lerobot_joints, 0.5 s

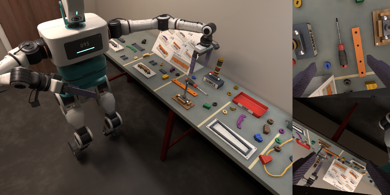R joints 75 71 -54 119 -53 70 -62, 383 -133 276, 6 78 -63, -93 -19 -33, 128. L joints 98 69 -88 57 87 -100 -12, 463 603 155, 0 -1 -100, 0 -100 1, 128. Torso joints 322. Base. Camera 1054 -344 889, -54 47 -70, 62 78 5
{"right_j1.pos": 74.9, "right_j2.pos": 70.6, "right_j3.pos": -53.9, "right_j4.pos": 119.2, "right_j5.pos": -53.3, "right_j6.pos": 69.7, "right_j7.pos": -61.9, "right_grip.pos": 100, "left_j1.pos": 97.8, "left_j2.pos": 69.2, "left_j3.pos": -87.7, "left_j4.pos": 57.4, "left_j5.pos": 87.4, "left_j6.pos": -99.7, "left_j7.pos": -11.7, "left_grip.pos": 100, "t1.pos": 321.7, "forward.pos": 0.0, "left.pos": 0.0, "turn_left.pos": 0.0}

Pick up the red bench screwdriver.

{"right_j1.pos": 94.3, "right_j2.pos": 61.1, "right_j3.pos": -76.1, "right_j4.pos": 118.2, "right_j5.pos": -52.4, "right_j6.pos": 61.4, "right_j7.pos": -44.8, "right_grip.pos": 100, "left_j1.pos": 98.0, "left_j2.pos": 69.2, "left_j3.pos": -87.7, "left_j4.pos": 57.3, "left_j5.pos": 87.4, "left_j6.pos": -99.9, "left_j7.pos": -11.7, "left_grip.pos": 100, "t1.pos": 320.1, "forward.pos": 0.0, "left.pos": 0.0, "turn_left.pos": 0.0}
